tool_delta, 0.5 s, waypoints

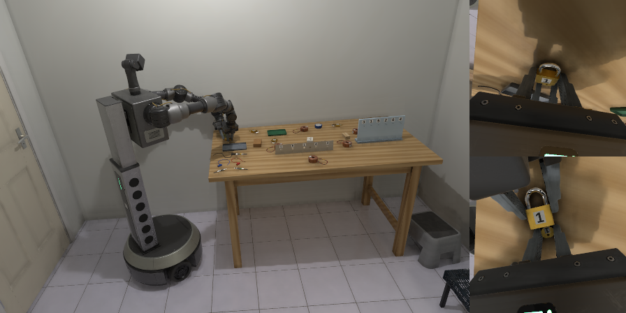R -115 974 2190, -13 97 22, 87 0 50, 22. L -144 972 2227, 26 85 -46, 87 0 50, 39. Base. Camera 989, -4 46 89, 100 8 0

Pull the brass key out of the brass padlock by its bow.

R491500498500500501479 L500500500500500500490 B500500500
